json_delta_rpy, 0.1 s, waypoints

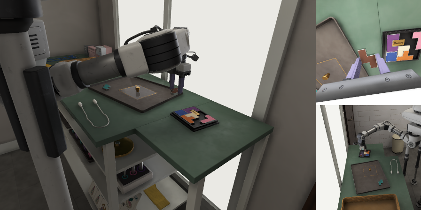R 686 -317 85, 0 0 -100, -58 -81 0, 43. Base. Camera -143 -457 403, 87 23 -43, 27 -96 3

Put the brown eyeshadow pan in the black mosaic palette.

{"arm": {"position": {"x": -96.1, "y": -79.4, "z": -2.6}, "rotation": {"roll": 0.1, "pitch": 0.1, "yaw": -6.0}, "grip": 0.33}, "base": {"forward": -0.2, "left": -0.7, "turn_left": 0.0}}
